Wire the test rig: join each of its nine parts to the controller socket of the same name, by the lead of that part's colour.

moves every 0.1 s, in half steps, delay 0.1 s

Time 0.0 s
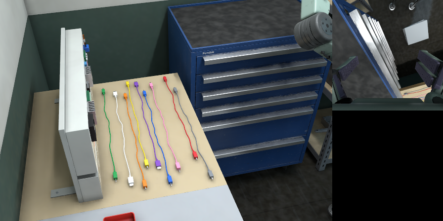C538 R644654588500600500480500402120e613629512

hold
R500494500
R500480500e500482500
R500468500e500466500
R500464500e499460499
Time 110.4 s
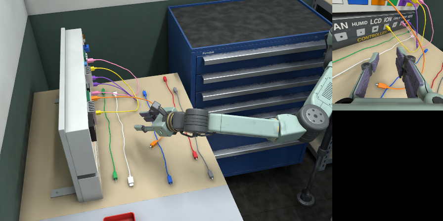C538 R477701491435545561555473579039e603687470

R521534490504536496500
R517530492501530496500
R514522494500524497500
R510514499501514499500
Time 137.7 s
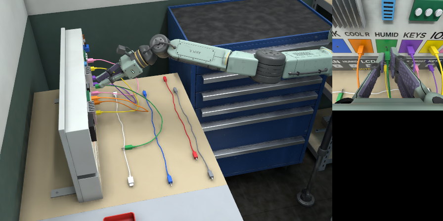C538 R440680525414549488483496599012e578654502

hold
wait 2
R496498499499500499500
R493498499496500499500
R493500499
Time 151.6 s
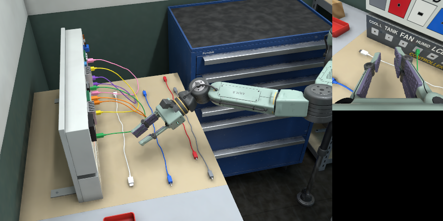C538 R476701471422545457443476579031e607666466

R506524458503460503500
R503520460503460503500
R497518463503460503500
R490514467503462503500e447508544
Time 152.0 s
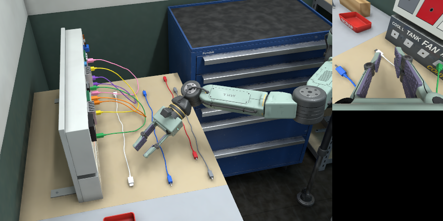C538 R477705463434545439425474561031e602669470

R487514470503462503500e440494553
R483510472501460504500e437492565
R480508474501462504500e435502573
R482508479501466501500e439504578
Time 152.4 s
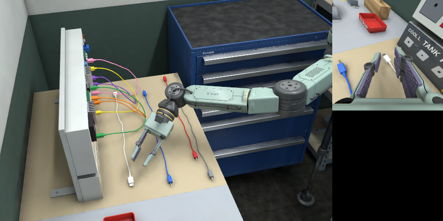C538 R474708456456544422411470534031e586670485

R485506482500472503500e446506573
R487502484500478503500e456508566
R493502490501486501500
R497500497500494500500
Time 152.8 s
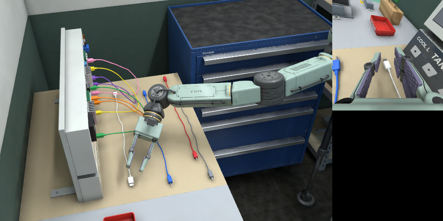C538 R471710452470544416407469517031e579671497

hold
hold
hold
hold
R493518499
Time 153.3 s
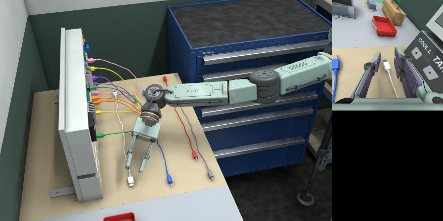C538 R470710452472544415406469514031e577671499

R487536499500500503500
R486542500
R489532500
R490526501500500500500
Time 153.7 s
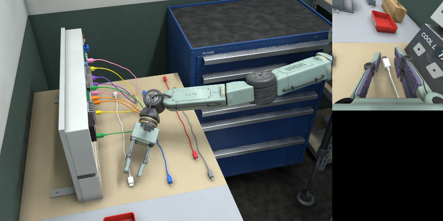C538 R468716451472544415406468514031e575675503

R492524500
R494518503
hold
R499504501
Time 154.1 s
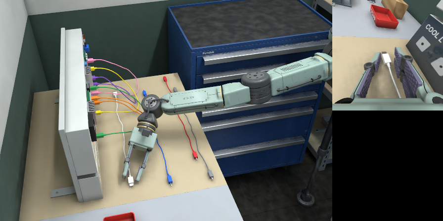C538 R467720451472544415406468514031e573679509

R499504501500500500469
hold
hold
hold
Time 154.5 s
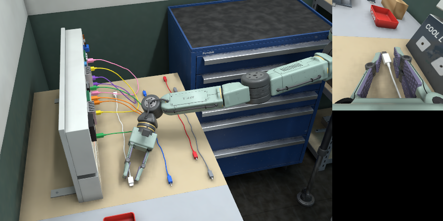C538 R467720451472544414406468514024e573679509

R501502499
hold
hold
hold
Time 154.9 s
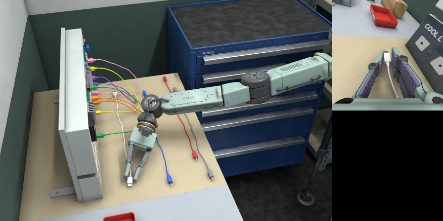C538 R466720452472544415406468514017e573679509

hold
hold
R513478496
R528452492501500499500
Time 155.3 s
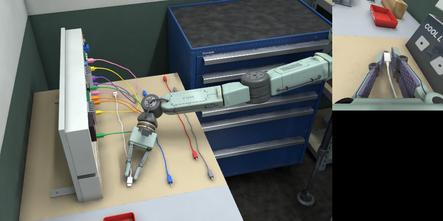C538 R467720452472544415406468514017e573679509

R550434485503504500500
R568432480501506501500
R584434476500508500500
R589434476500508500500
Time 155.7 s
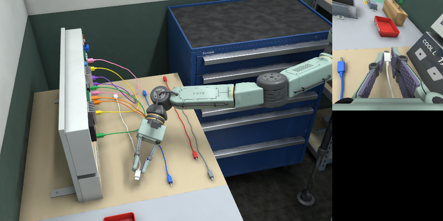C538 R476709449469544416407467517016e584669489

R593432475499508499500
R592434476500508497500
R592434476501508499500
R593432475500508500500
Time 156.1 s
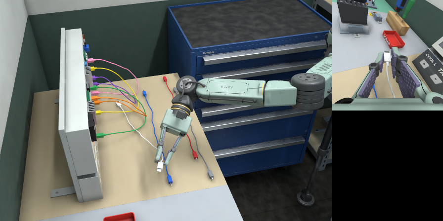C538 R497693444463544418409468524016e609654467

R593434475500508500500
R593434475500508500500
R592434476500508497500e609450476
R592434476499508499500e609452485
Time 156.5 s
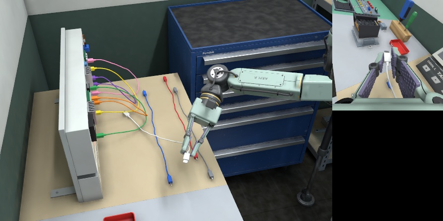C538 R517680439457544421410467530016e632644459

R593434478500508500500e613476484
R593436478500508500500e612504482
R593436475500510500500
R593432475499510499500
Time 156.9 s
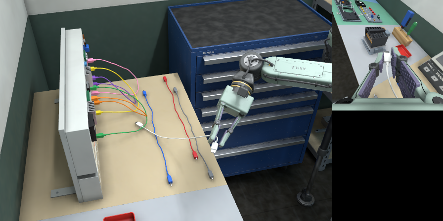C538 R534668435453544424412467535016e649642457

R595432476499508499500
R589436479500508500500
R565444492500510500500
R534454509500510500500
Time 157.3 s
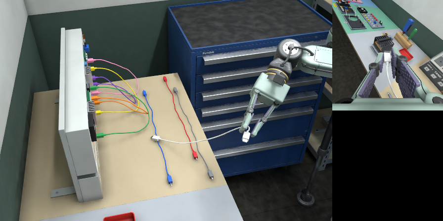C538 R555653430447544428415467542016e677641459

R477484528499506499500
R429514542499504499500e422510481
R404532551500506500500e398522477
R401534550500510500500
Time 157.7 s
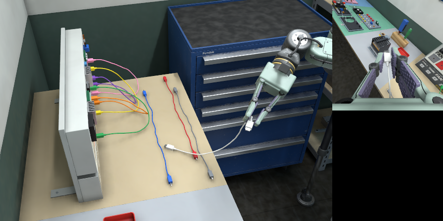C538 R548651437444545430417468546016e665642457

R402532552500518500500
R404532553500524500500
R401534553500530500500
R402534552497534500500e442524498
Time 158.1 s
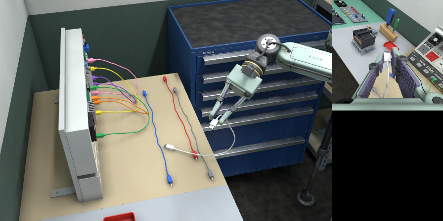C538 R527658448435545438424468557016e649646456

R402534552497536500500e446526500
R402532552499536501500e445530501
R401534553500538500500e442532504
R402532552500538500500e442530507
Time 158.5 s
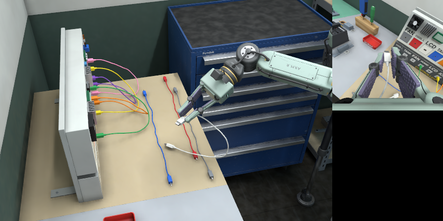C538 R508664458424545453438470572016e639650456

R405532552499538501500e441526511
R405532552499538501500e441528514
R404532551497538500500e435528520
R401532548499538501500e429526525
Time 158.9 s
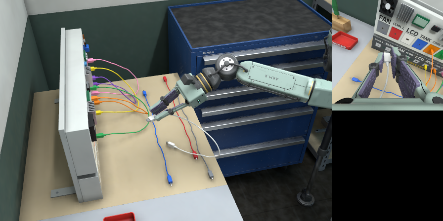C538 R488671469414545475460470587016e626655458

R408530538499534501500
R414526527499532501500
R421518508499528501500
R425514493499524501500
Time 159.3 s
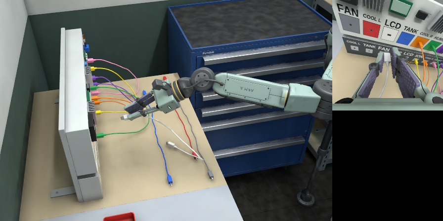C538 R467678478411545498483472594016e611660465

R435506486500514503500
R448502487500506503500
R470500490
R490498493
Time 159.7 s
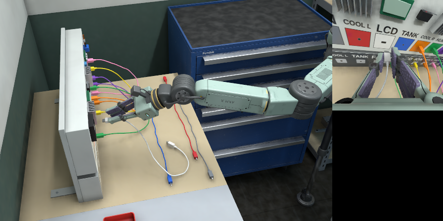C538 R453680477411545509495472596016e597666474

hold
hold
hold
R493500499494496497500
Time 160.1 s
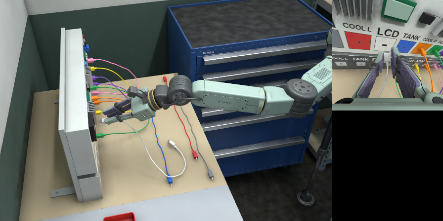C538 R452680476411544508495472596016e596666475

R484498499489492497500
R479498498487492499500
R480500497490492499500
R482500496493496499500
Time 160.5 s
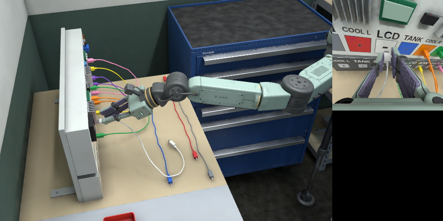C538 R449680475411546501490479597016e592663479

R483498497
R489500497
hold
hold
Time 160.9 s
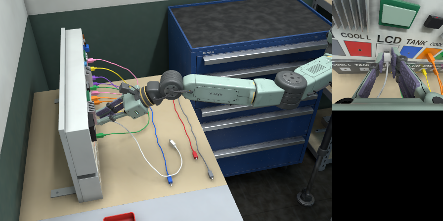C538 R446680475412547499489481598016e590663482

R490502499
R483502497500498503500
R476504498
R473506498499500504500
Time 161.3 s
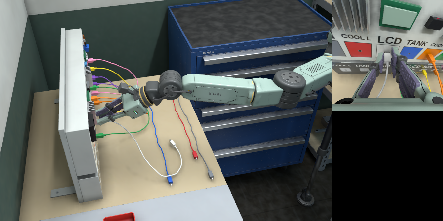C538 R445679475412547499488481597016e589663483

R476508498
hold
hold
hold
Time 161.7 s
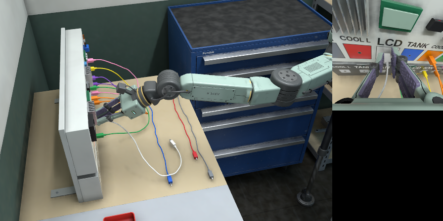C538 R444679475412547499488481597016e587664485

R492504500
R501502501500500503500
R503502500
hold
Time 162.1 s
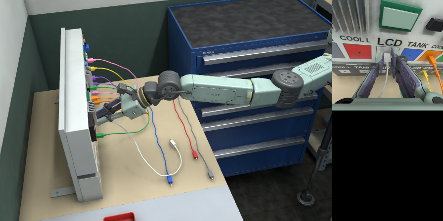C538 R444680475411546498488481597016e588663484

R501502501
hold
R501502501500500497511
hold
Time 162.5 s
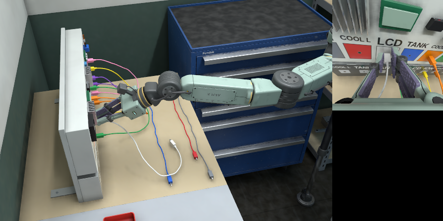C538 R444680475411545498488481597016e588664483

hold
hold
R504496499
R521482502500502500500
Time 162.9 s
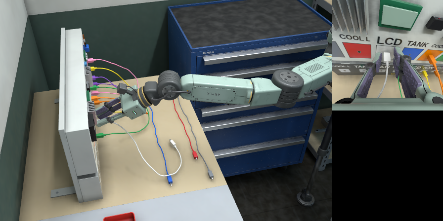C538 R445680475412547498488481597027e588663483

R542470503500504500500
R559470506501512501500
R564482507503522500500
R561502507504530499500
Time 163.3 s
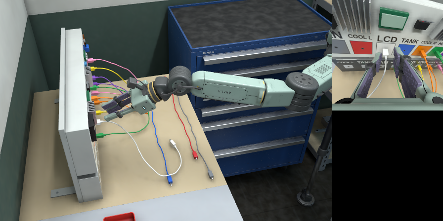C538 R456674476411546506496480598027e599662473

R557518509504536499500
R552532510506538500500
R548538509506538500500
R547542510504540499500
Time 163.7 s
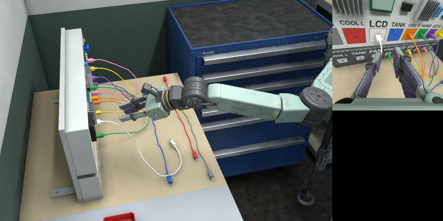C538 R467680478416546529521477595027e606672467

R545544509504538499500
R545546509504538499500
R545546509504538499500
R545548509504538499500
